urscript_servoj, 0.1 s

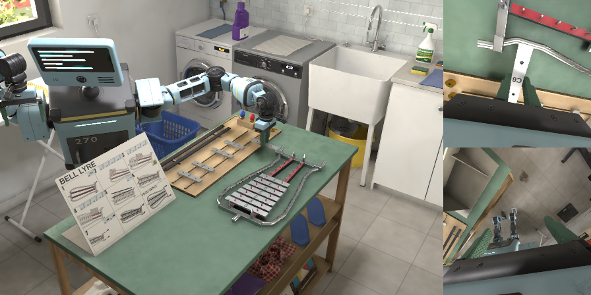R joints 14 140 55 102 -36 102 -131, 361 -238 385, 0 0 -100, 0 -100 0, 110. L joints 83 109 -61 82 -78 86 12, 276 730 87, 0 0 -100, 60 -80 0, 24. Torso joints 378. Base. Camera 1956 20 1145, -82 25 -51, 29 96 0
servoj([0.2514, 2.4372, 0.9533, 1.7717, -0.6221, 1.7834, -2.2863]) # right
rq_move(0) # right
servoj([1.4452, 1.9054, -1.0650, 1.4316, -1.3641, 1.5043, 0.2159]) # left
rq_move(199) # left
set_torso([0.378])
set_base([0.000, 0.000, 0.0000])

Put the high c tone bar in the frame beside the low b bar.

servoj([1.4001, 1.7464, -0.9083, 1.3260, -1.4661, 1.5900, 0.2639]) # left
rq_move(255) # left
set_base([0.000, 0.000, 0.0001])
